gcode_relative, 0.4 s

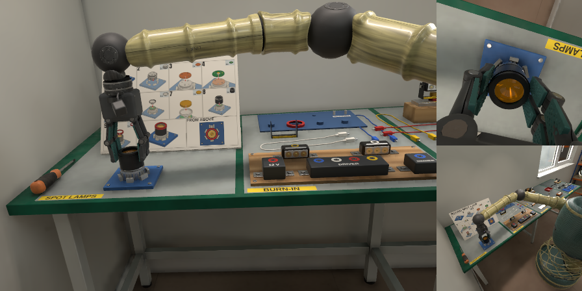R 830 239 75, 0 0 -100, 62 78 0, 56. Base. Camera 62 479 367, 79 -51 -35, -56 -82 -7

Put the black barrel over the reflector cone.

G91 G1 X0.8 Y-0.3 Z0.0 A0.0 B-0.1 C-21.0 S51.8
